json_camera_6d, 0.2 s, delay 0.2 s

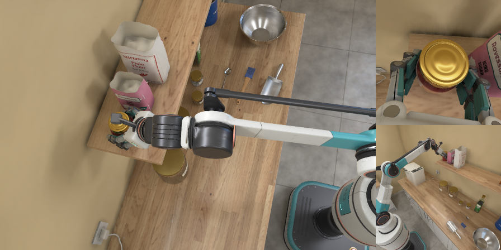R -185 9 928, -56 -2 83, 46 -84 29, 70. Camera 1398, -10 -37 -92
{"arm": {"position": [-0.185, 0.009, 0.928], "rotation": [-0.691, -0.540, -0.481, 0.459, -0.841, 0.285], "gripper": 0.070}}

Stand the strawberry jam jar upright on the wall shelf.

{"arm": {"position": [-0.186, 0.009, 0.930], "rotation": [-0.696, -0.534, -0.480, 0.451, -0.845, 0.285], "gripper": 0.083}}
